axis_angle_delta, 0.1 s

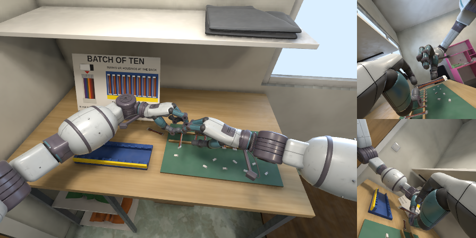R 589 -43 147, 35 66 -67, 26 61 75, 23, tips 22 28 154, 22 88 155, 9 55 93. L 649 -21 113, -30 -73 -61, 0 65 -76, 2, tips 24 -42 133, 27 -74 135, 9 -55 79. Base. Head 0 46. Camera 203 0 630, 70 0 -72, 0 -100 0

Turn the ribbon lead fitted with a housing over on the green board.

right position: 0.3 0.3 -0.7; rotation: 0.83 0.00 0.55 1.8; gripper: 1.9; thumb: 0.0 0.5 -0.1; index: 0.0 -0.2 0.0; middle: 0.0 0.0 0.0
left position: 0.0 0.0 0.0; gripper: 0.0; thumb: 0.0 -0.5 -0.2; index: 0.1 0.4 -0.2; middle: 0.0 0.0 0.0
base: 0.0 0.0 0.0
